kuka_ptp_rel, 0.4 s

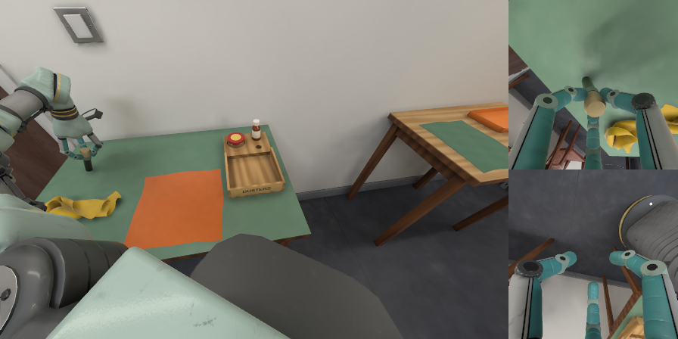R joints 116 79 -91 117 -128 141 58, 347 -419 216, 0 0 -100, -33 94 0, 54, tips 0 -35 146, 30 17 147, -30 17 147. L joints 110 89 -109 62 -142 114 -120, 277 785 87, -14 21 -97, 55 -79 -25, 22, tips 0 19 145, 15 -9 145, -17 -10 146. Torso joints 264. Base. Head 25 47. Camera 95 35 519, 62 29 -73, 42 -91 0

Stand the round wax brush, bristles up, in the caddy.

R: GRIP(53.6)
L: PTP_REL {A1 1.91, A2 -0.19, A3 1.84, A4 0.14, A5 -4.17, A6 4.96, A7 -3.29}
L: GRIP(6.8)
